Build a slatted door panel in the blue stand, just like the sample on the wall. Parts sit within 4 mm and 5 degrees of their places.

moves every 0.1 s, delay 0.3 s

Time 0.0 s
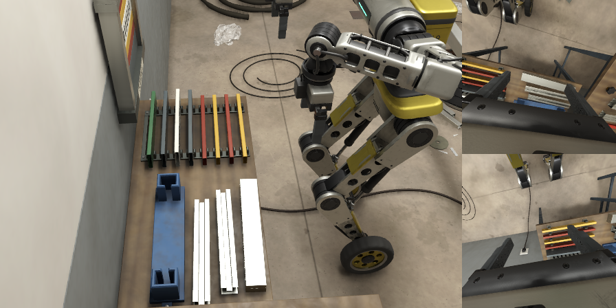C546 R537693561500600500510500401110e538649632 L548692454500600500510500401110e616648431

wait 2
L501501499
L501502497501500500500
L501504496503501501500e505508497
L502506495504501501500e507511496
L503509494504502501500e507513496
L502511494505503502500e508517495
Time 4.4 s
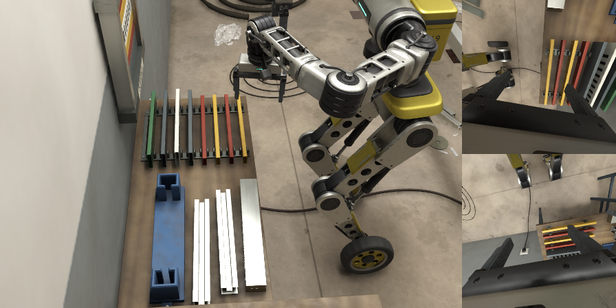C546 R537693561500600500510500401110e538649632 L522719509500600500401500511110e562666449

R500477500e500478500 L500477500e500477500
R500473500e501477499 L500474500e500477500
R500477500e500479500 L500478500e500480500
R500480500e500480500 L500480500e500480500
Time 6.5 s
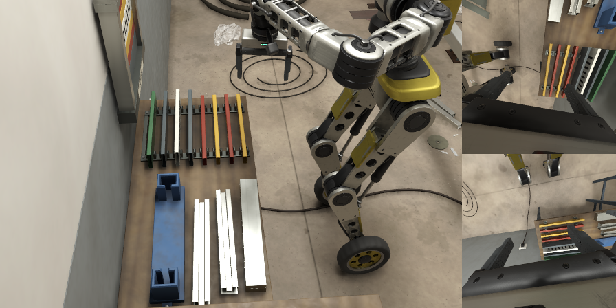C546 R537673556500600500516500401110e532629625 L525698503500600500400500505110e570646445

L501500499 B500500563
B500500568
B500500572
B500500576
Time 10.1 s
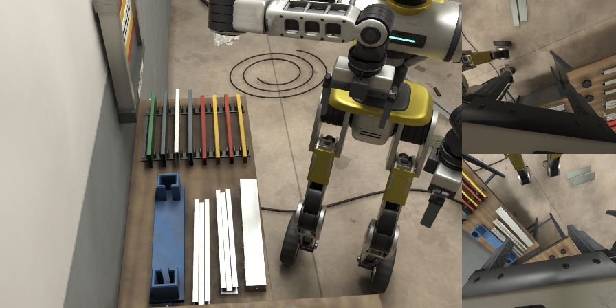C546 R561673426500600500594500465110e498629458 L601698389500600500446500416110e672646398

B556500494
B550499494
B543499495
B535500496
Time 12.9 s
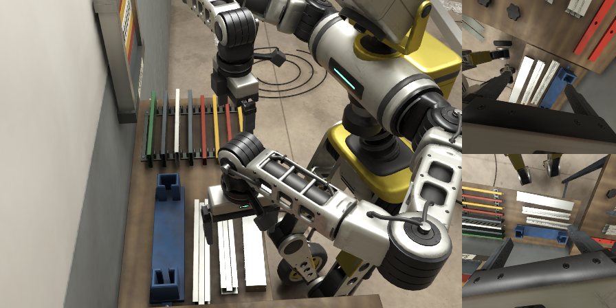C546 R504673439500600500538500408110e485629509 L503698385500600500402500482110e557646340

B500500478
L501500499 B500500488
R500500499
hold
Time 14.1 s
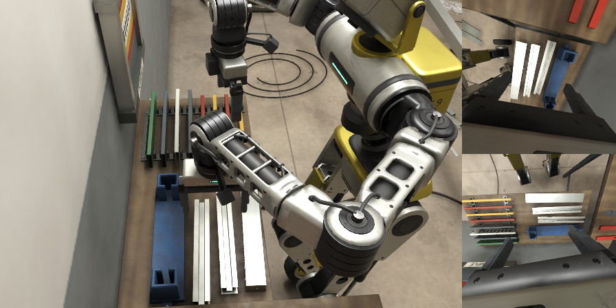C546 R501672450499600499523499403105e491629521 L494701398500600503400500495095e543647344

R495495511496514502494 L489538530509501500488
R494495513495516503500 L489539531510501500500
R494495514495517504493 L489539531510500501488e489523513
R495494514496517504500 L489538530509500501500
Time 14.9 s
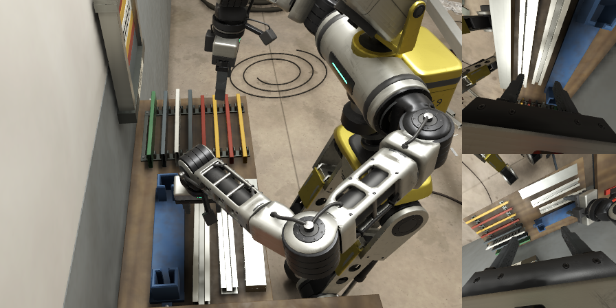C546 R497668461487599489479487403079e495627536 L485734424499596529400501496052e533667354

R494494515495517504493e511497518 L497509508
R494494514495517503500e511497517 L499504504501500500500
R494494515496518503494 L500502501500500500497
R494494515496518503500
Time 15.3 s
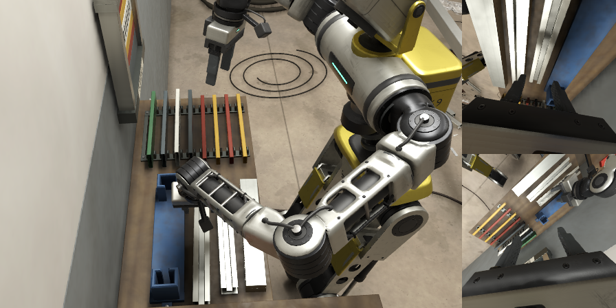C546 R495666466480597486459479412066e500627544 L483739428499594534400500496052e532673358

R494494515495517504493
R494494515495517504500 L500499500
R494493515495517503493
R494493515496517503500
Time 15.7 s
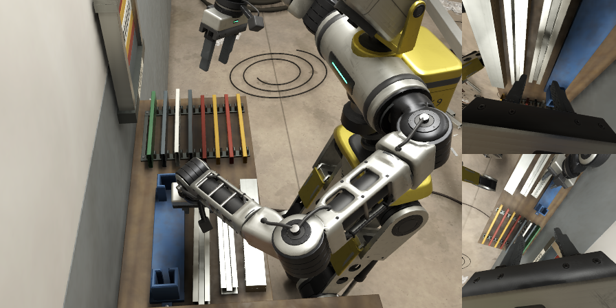C546 R492663473471595486438470427053e504627551 L483740429499594534400500496049e532673358

R494494516496517503494
R494494516495517504500
R494494516495517504493
R494494515496517503500
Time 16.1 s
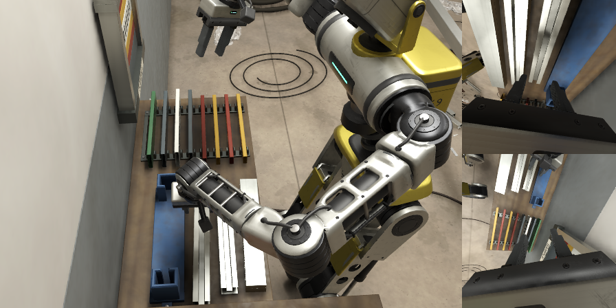C546 R489660479463592488423462448040e508628556 L483740429499594534400500496049e532673358

R494494515496517503495e509499508
R494494515496516503500e510498508
R495495514496515503500e507500507
R496496510497511503500
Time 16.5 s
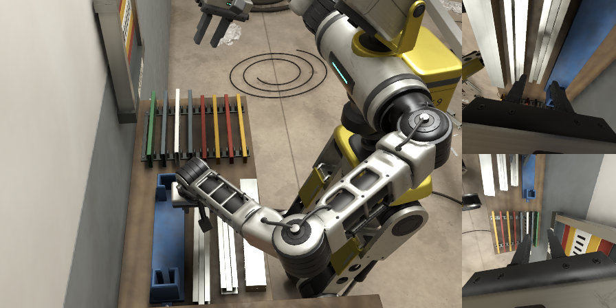C546 R486657487455589492415454475028e511628560 L483740429499594534400500496049e532673358

R498498506498507502496
R499499504499505501500
R499499503499504500500
R499499503499503500500
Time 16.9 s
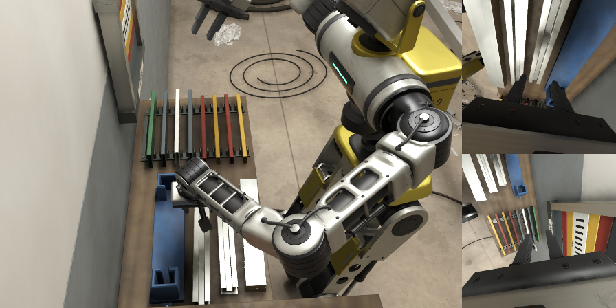C546 R485656491451587495414451489024e514629563 L483740429499594534400500496049e532673358

R499499503499503501500
R499499502
hold
hold
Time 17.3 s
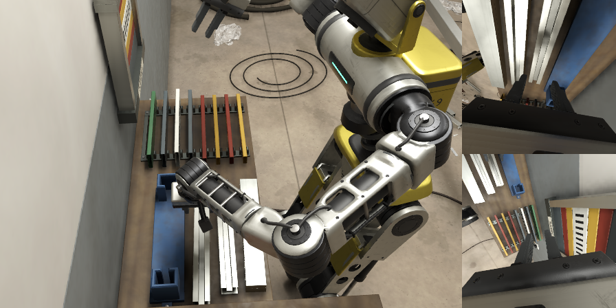C546 R485655492450586497414450495024e514629563 L483740429499594534400500496049e532673358

hold
L500505494504500500500
L501511486509500501500
L502518478513500501500
L502521474515500501500
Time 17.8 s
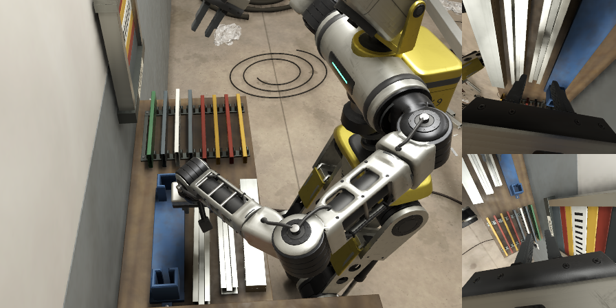C546 R484655492450586497414450495024e514629563 L483740429499594534400500496049e533674357

L501520476515500500500
L501518480514500500500
L501517490509500501500
L501516499504500501500
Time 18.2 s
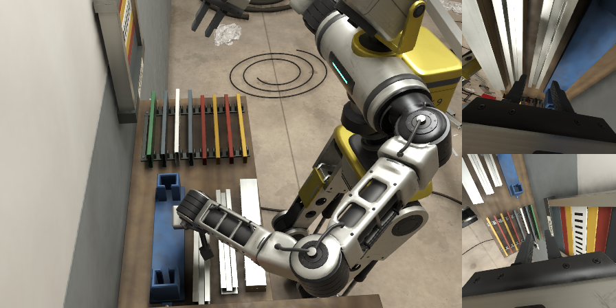C546 R484655492450586497414450495024e514629563 L484748419498585552400500496049e543682351

L500515507
L499515510e494506508
L499514511e494504508
L499510508
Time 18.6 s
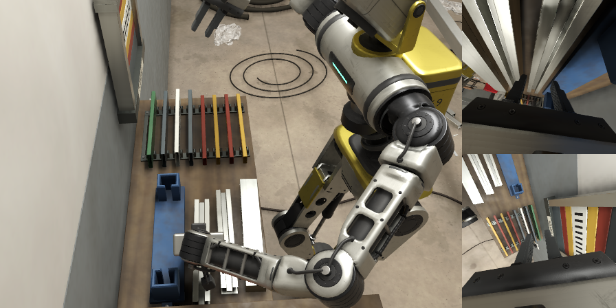C546 R484655492450586497414450495024e514629563 L484756416497579562400500496049e546688352

L501506505
hold
hold
hold
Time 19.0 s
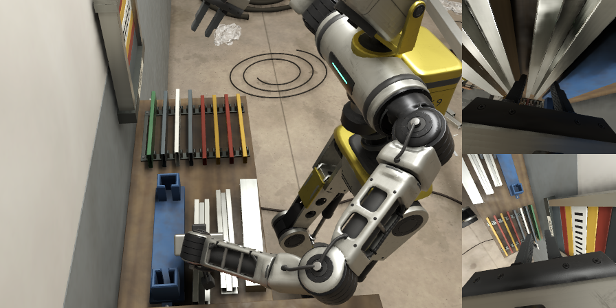C546 R484655492450586497414450495024e514629563 L484760420498579562400500496049e544690354

R499507501501500498500 L499499499500500500460
R498516503501500497500 L499497499500500500460
R496527504501500496500 L499487500500500500461
R495535505501500494500 L499474501500499499500
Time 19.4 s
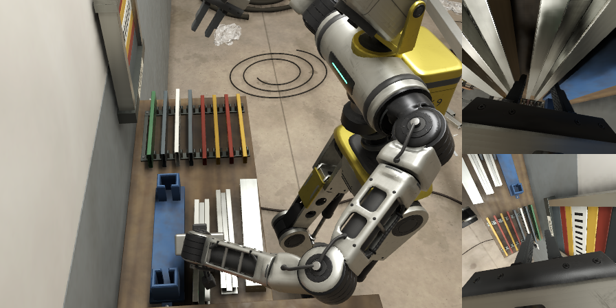C546 R484656492451587497413451494024e514629563 L484760420498579561400500496039e544690354

R494543507502501492500 L499467501500497497500
R493549508502501491500 L498465501501493494500
R493552508502500491500e500517504 L497466502501490490500
R493552508502500491500e500515504 L496469504501488488500
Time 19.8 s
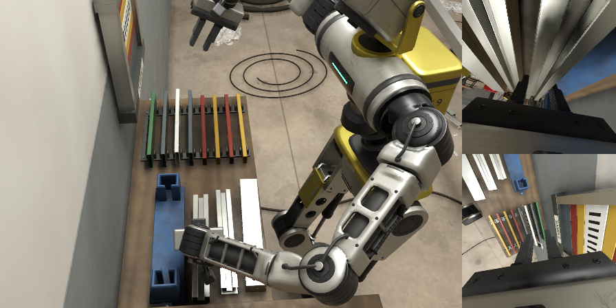C546 R482674495460592500408460494024e513636565 L484750420498579561400503493040e544686352

R493552508502500491500 L495471505501487487500
R493552508502501491500 L494472506501486487500e490484501
R493552508502501491500 L494477507500486487500
R493551508502500491500 L496482507501486487500
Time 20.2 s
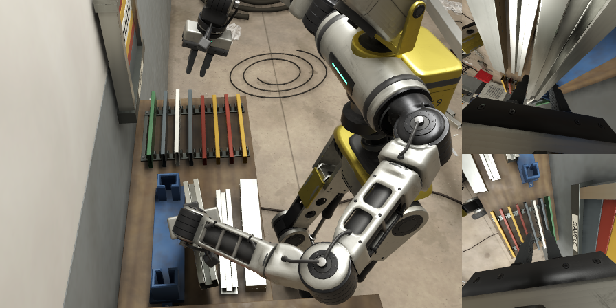C546 R479697499474596503404474493024e513643566 L482737422500578562406521474040e542680350

R493551508502500491500 L496487506501487486500
R493550507502500492500e490512492 L496489504501487486500
R493547507502500492500e489510490 L496490505501487487500
R494542507501501493500e490511490 L497490505501487487500
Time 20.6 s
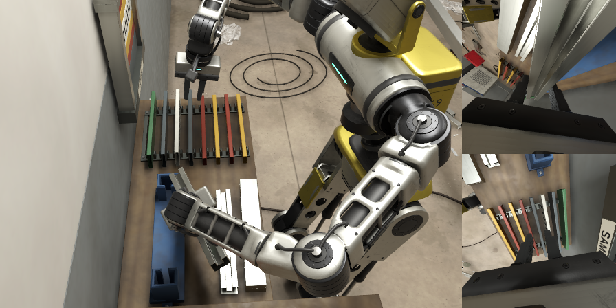C546 R476716502486599506401486493024e510650565 L480730424502578563417537458040e538675351

R495532505501501495500 L497491506501487486500
R497521503501500497500 L496490506501487486500
R498514502500500498500 L496490507501487487500
R499511502500500498500 L496491507501486487500
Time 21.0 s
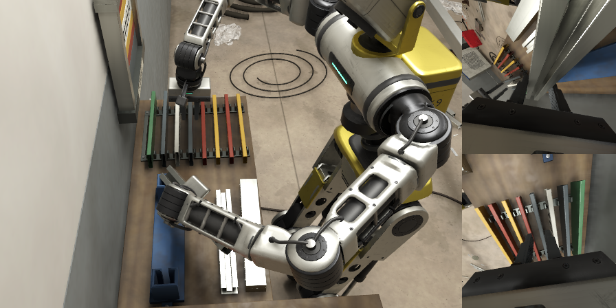C546 R473735504497600508400497494024e505655560 L478726426505576565436553444040e536673353

R499506501 L496491508501486486500
L495491508501487486500
L495491508501487487500e493493506
L495491508501487487500e494493505
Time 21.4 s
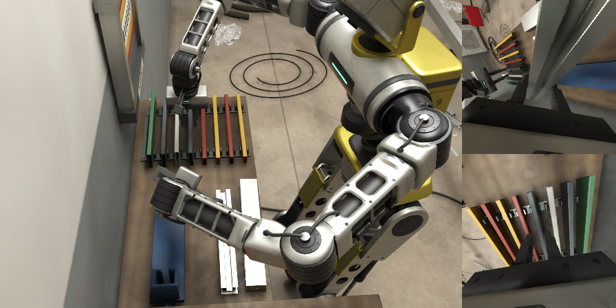C546 R472740505499600509400500494024e504657559 L476722430507574567465565433040e533672355

L495491509501487487500e494495506
L495491509501487486500e495497506
L495491509501487486500e495496506
L495493509501487487500e496497505
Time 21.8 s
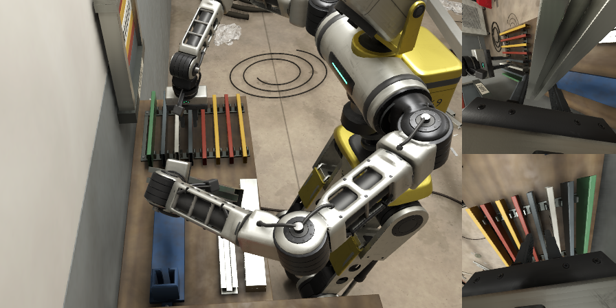C546 R472739505499600509400500494024e504657559 L474719434508571570492570429040e531669358

L496493509501486487500e496496504
L496494508501486487500e496496504
L495493508501487487500e497496504
L495493508501487486500e495497506
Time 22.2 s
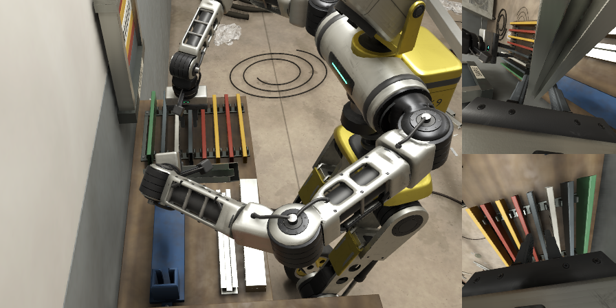C546 R472740505499600509400500494024e504657559 L472716437508569572517570431040e529668361

L496494509502487486500e496497505
L496494509502487487500
L495494509501486487500
L494493509501486487500
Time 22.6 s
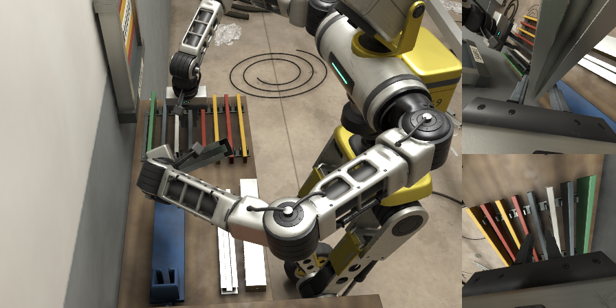C546 R472740505499600509400500494024e504657559 L470714441507567574545565438040e527666363

L495493510501487486500
L495494510501487486500
L495494510501487487500
L495494510501487487500
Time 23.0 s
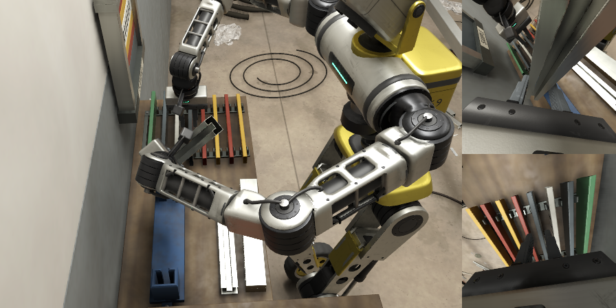C546 R472740505499600509400500494024e504657559 L468712445505565576568554450040e525665365

L495494510501487487500
L494494510502486487500
L495494510502486487500
L495494509501487487500
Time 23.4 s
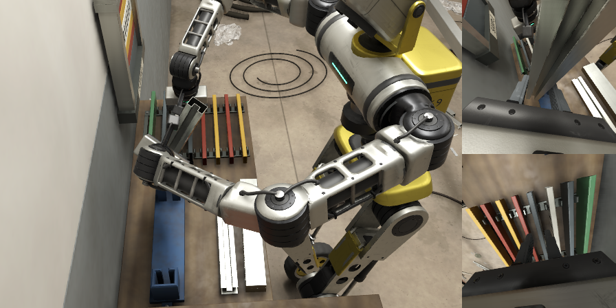C546 R472740505499600509400500494024e504657559 L465709450502563578588536469040e523663368

L495495508501487487500e495491506
L495496507501486487500
L497497506501487487500
L497498506501488487500e498503504
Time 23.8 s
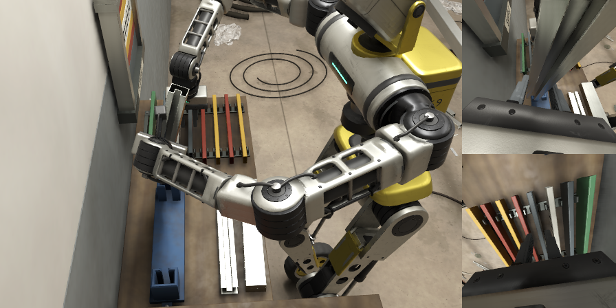C546 R472740505499600509400500494024e504657559 L463708454498562579598518488040e522661370

L496503507501490490500e497507506
L496508507501494495500
L497514505501497498500
L499518502
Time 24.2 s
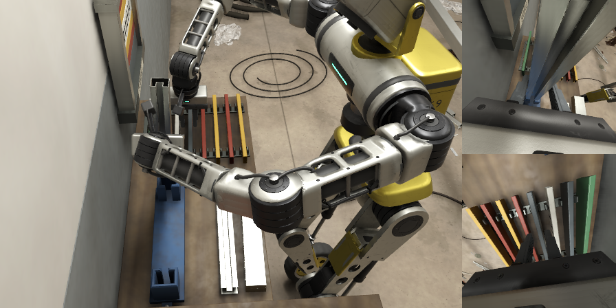C546 R472739505499600509400500494024e504657559 L461708457496562579600501505040e521661372

L500516501
L500511500
L500509500
L500508500
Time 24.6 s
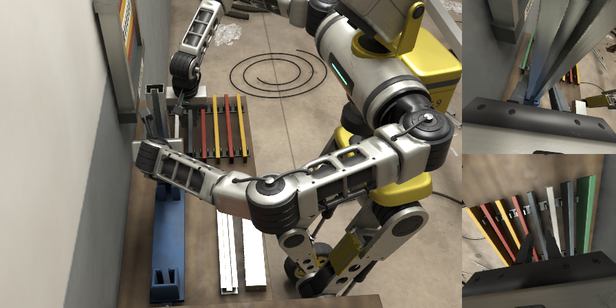C546 R472740505499600509400500494024e504657559 L460715458495561579600500506040e521665374

L501505500
hold
hold
hold
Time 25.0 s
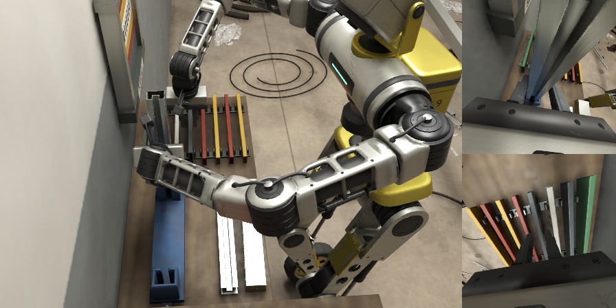C546 R472740505499600509400500494024e504657559 L460718458495561579600500506040e521668375

hold
L500507500
L500515500
L500520500
L500520500
L500517500
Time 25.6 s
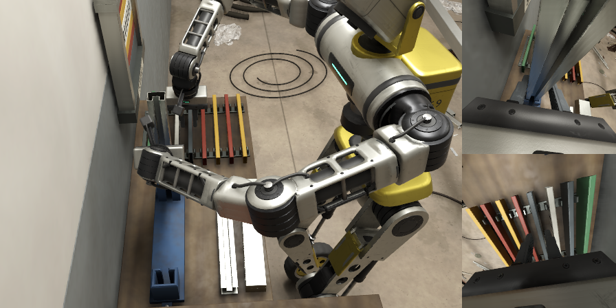C546 R472740505499600509400500494024e504657559 L461722458495561579600500506040e521670376

L500513500
L500508500
L500505500500500500518
hold
